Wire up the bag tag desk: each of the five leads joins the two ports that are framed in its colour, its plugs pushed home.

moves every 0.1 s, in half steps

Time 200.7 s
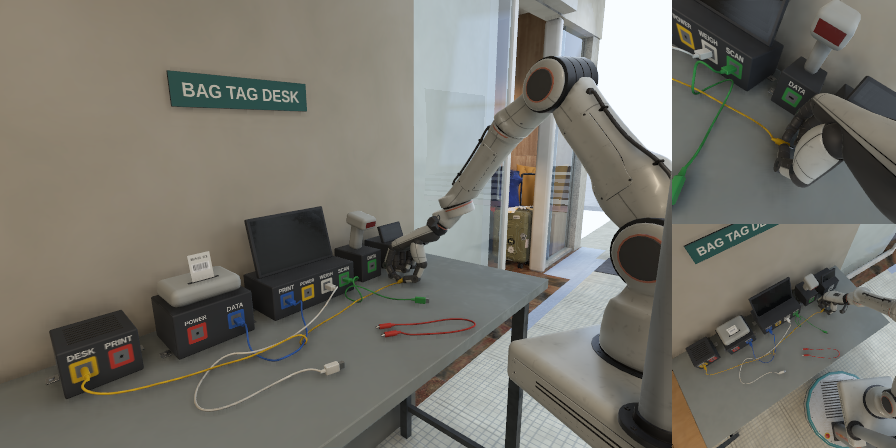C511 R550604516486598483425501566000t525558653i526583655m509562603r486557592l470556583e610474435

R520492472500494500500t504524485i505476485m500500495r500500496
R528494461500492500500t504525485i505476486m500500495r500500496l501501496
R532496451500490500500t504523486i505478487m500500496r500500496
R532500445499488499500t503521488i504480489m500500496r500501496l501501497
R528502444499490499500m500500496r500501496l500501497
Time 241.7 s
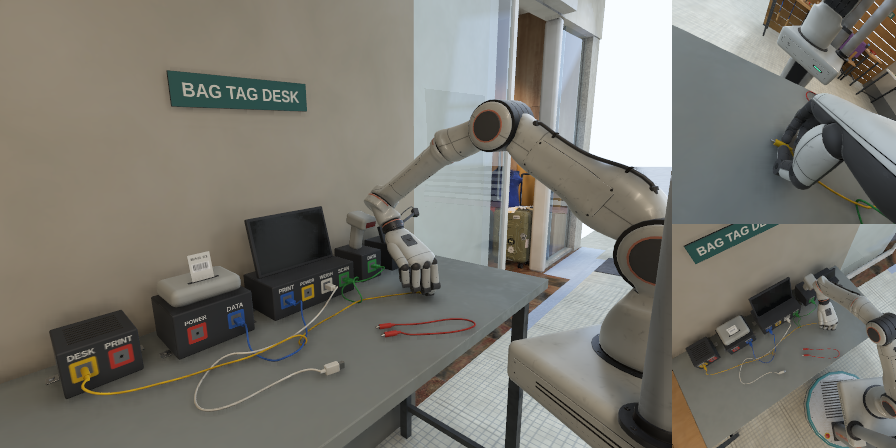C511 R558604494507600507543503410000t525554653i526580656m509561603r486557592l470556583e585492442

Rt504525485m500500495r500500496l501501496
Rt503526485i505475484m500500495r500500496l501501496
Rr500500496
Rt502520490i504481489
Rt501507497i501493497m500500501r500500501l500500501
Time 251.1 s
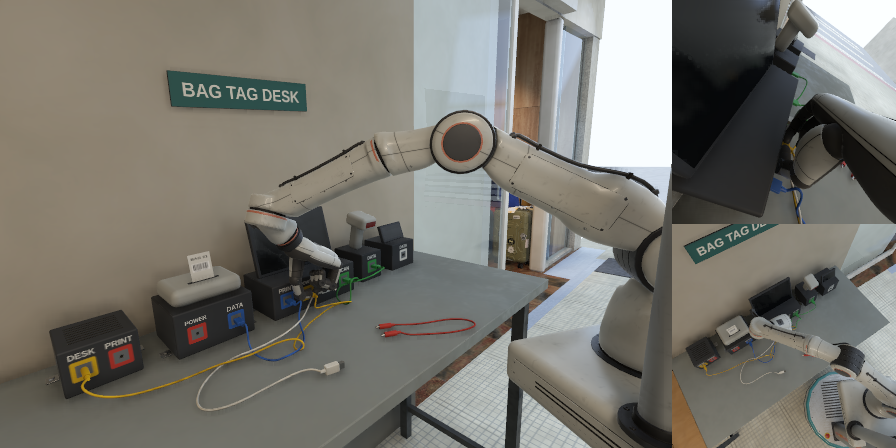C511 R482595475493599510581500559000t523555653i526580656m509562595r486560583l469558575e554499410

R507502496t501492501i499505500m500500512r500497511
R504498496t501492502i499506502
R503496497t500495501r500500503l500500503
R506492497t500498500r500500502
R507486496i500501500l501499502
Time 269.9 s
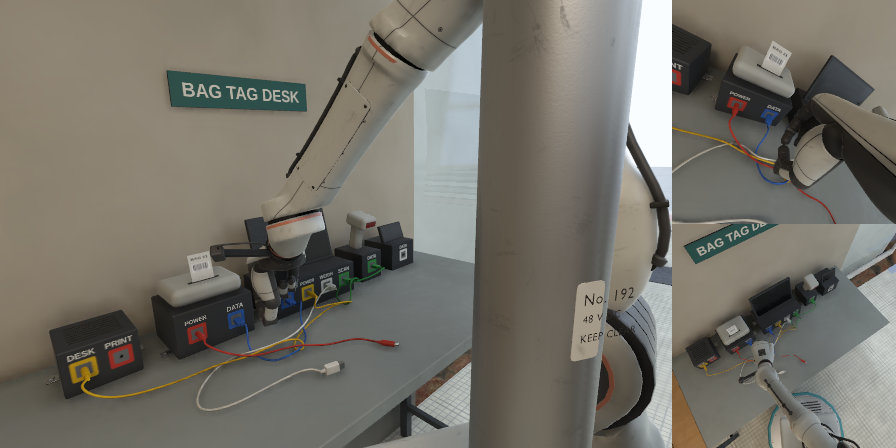C511 R460583424490599510467487594000t524554654i526579656m509562604r486557593l469556584e540457336

R555494505500458497500l501500501
R530496503501480499500
R517502499500488497500
R518506498499488499500
R517502502500490500500
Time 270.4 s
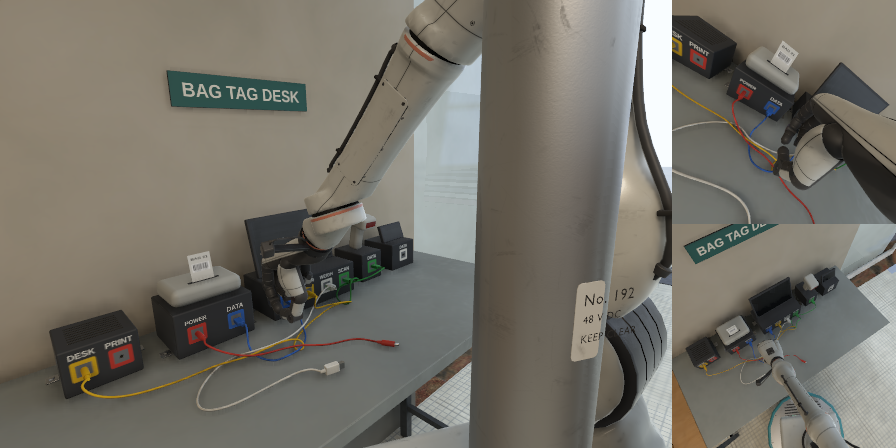C511 R470583424490599507444488582000t524553655i526580656m509562605r486557594l470556585e546456332

R516498504503490500500
R513498504503488500500
R516500501503488500500
R516500501503488500500
R516500501501488499500
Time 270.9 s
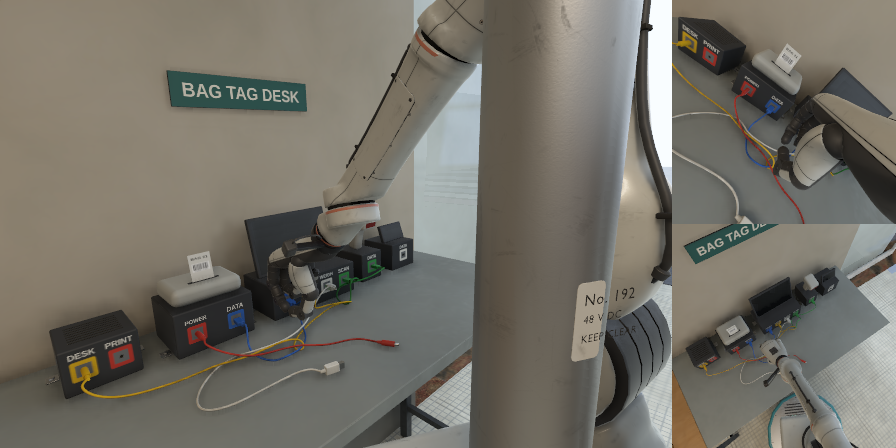C511 R474582425490599509436487575000t524553655i526580656m509562605r486557594l470556585e547456331

R528500502501478499500
R554498504503460500500
R575496505501444499500
R578498505501438496500
R578500505498434493500
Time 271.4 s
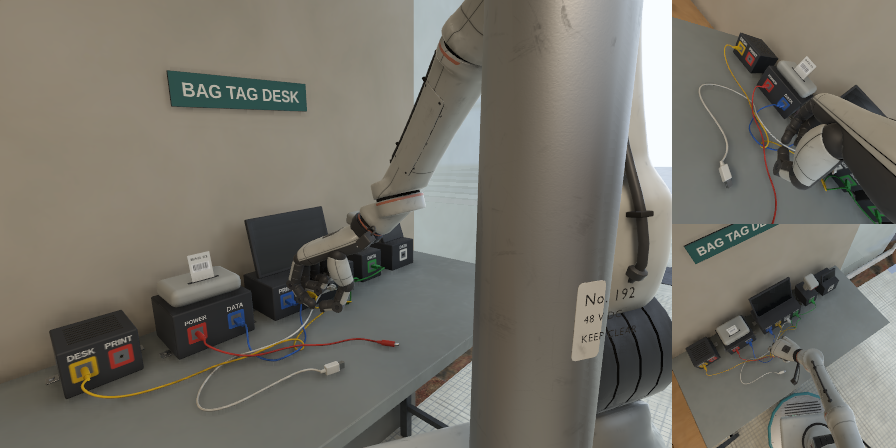C511 R488580425488599508411486544000t524553655i526580656m509562605r486557594l470556585e548456334

R571498503497432492500
R562498504497434489500
R558500505498432487500
R553500505497432489500
R548500504497434489500
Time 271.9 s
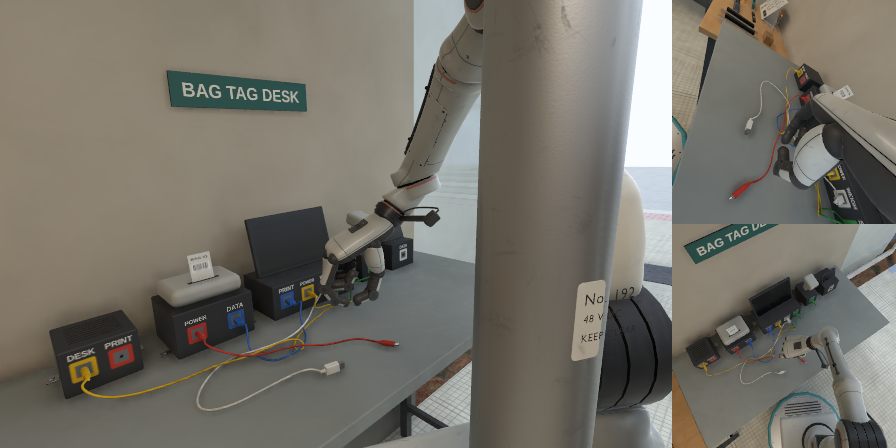C511 R506579426494600502403494476000t524553655i526580656m509562605r486557594l470556585e548459351

R544500503497434486500
R541500503497434486500
R540500504495434485500
R538502503492434485500
R534508502490438485500
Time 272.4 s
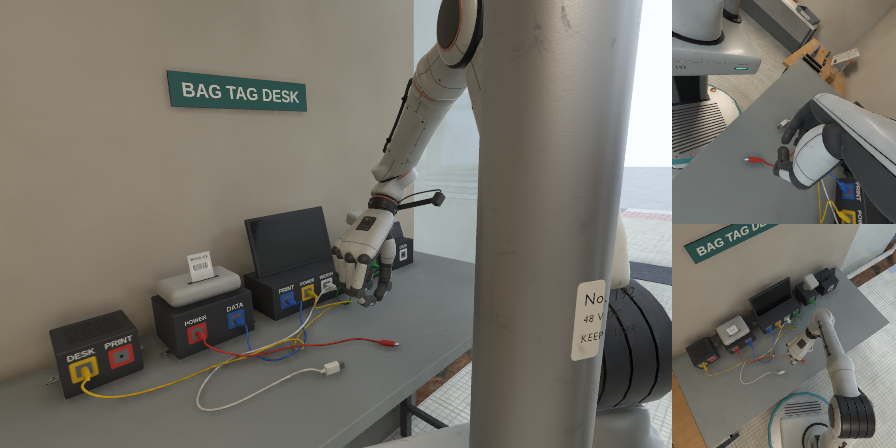C511 R518579426505600498436502424000t524553655i526580656m509562605r486557594l470556585e545465366

R528516502488446486500
R521522504488460489500
R510522501491480492500
R503516500496496496500
hold
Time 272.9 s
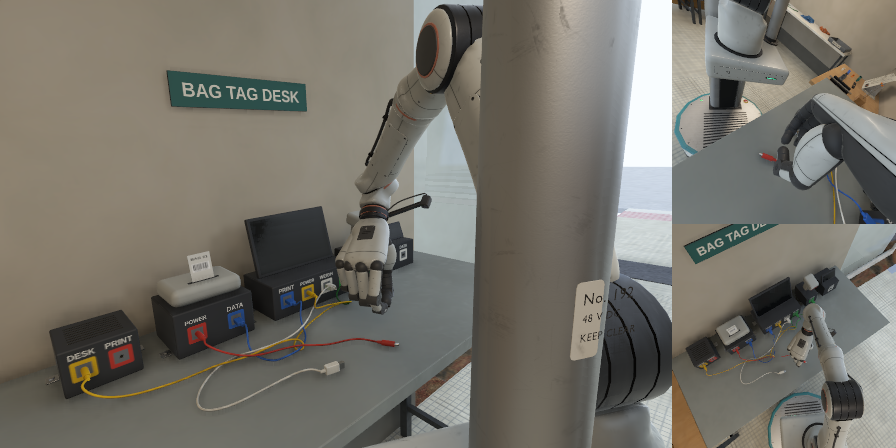C511 R522583427512599492455499411000t524553655i526580656m509562605r486557594l470556585e541470375

hold
R499500499
hold
hold
R500526500t500498499i499502500
R499554499t500495500i499506500
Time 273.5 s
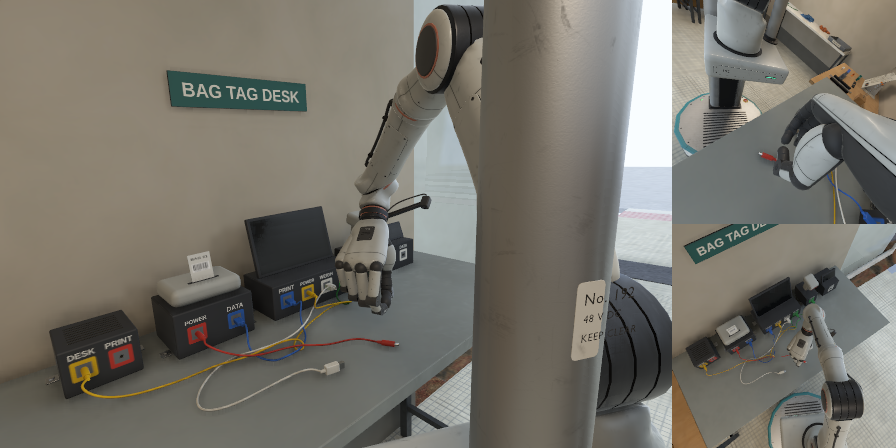C511 R522585427512599493455499411000t524552655i526581656m509562605r486557594l470556585e541471376

R500576497i499505500
R500576497
R500562497500498500500
R501542499
R500524500
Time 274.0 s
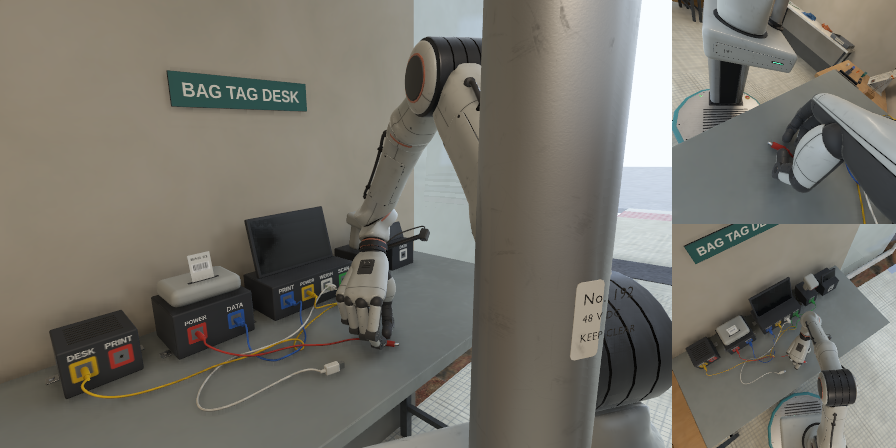C511 R522602426513599491455498411005t524548655i525586656m509562605r486557594l470556585e539477384

R500514500
hold
hold
R504502496t500504500i500497500
R507502496t500506500i500495500
